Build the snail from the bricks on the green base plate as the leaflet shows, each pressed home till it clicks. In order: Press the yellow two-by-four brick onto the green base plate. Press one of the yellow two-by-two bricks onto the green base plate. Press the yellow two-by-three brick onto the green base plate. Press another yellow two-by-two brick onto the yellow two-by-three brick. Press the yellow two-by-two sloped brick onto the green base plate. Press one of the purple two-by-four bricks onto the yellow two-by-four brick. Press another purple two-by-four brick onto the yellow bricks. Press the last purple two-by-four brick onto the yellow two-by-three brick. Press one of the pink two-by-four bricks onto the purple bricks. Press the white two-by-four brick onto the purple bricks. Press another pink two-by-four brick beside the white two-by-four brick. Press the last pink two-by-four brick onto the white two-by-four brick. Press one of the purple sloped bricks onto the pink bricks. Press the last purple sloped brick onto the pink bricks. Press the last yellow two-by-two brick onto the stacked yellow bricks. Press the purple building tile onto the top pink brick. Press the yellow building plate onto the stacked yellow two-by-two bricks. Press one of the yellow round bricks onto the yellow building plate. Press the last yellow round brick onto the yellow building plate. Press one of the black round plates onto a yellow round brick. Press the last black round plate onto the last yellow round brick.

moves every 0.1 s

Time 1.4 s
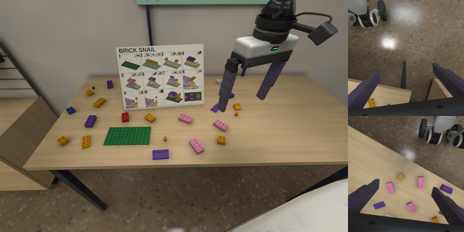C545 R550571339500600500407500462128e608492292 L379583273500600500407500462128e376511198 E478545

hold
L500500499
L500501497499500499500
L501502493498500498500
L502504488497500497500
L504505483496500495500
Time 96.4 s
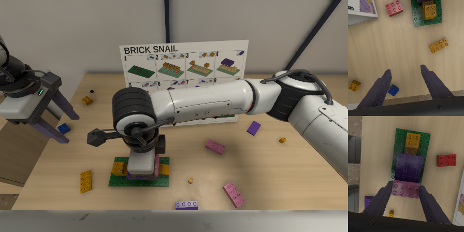C554 R486617291500600500500500600062e559557307 L422603314500600500500500400071e370526260 E500554

hold
hold
R500504500
R500508500
R500507500
R500505500
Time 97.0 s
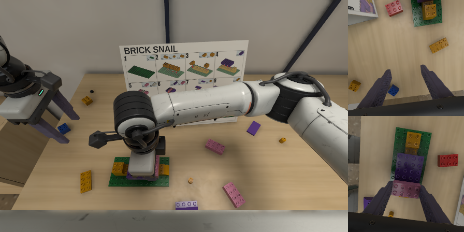C554 R486619291500600500500500600062e559558306 L422603314500600500500500400071e370526260 E500554

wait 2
R501504500
R501504501
hold
R500504501
hold
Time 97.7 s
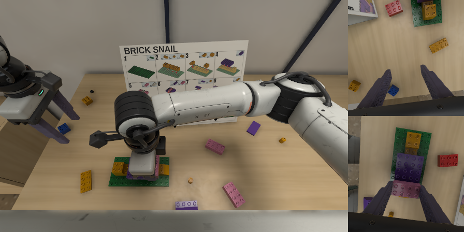C554 R486619291500600500500500600062e559558306 L422603314500600500500500400071e370526260 E500554

R500505500
R500509500
R500513500
R500518500
R500521500
R500522500
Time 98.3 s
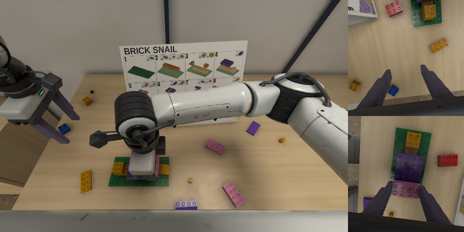C554 R485619292499600500500500600062e559558307 L422603314500600500500500400071e370527261 E500554

hold
hold
R501512500
R501502500
R500497500
R500493500
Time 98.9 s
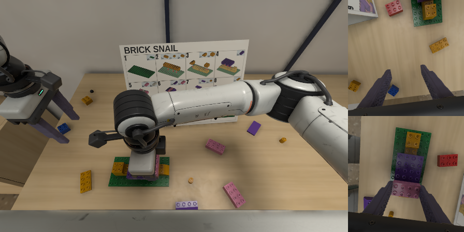C554 R486618291500600500500500600062e559557306 L422603314500600500500500400071e370526260 E500554

R500493500
hold
hold
hold
R500505500
R500508500
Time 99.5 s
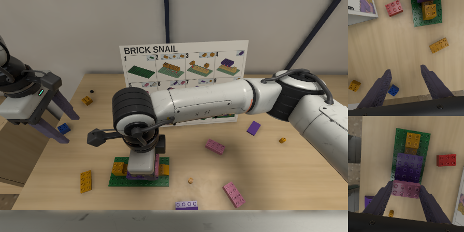C554 R486617291500600500500500600062e559557307 L422603314500600500500500400071e370526260 E500554

R500508500
R500505500
R500504501
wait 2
R501504500
R500504499
R499504499
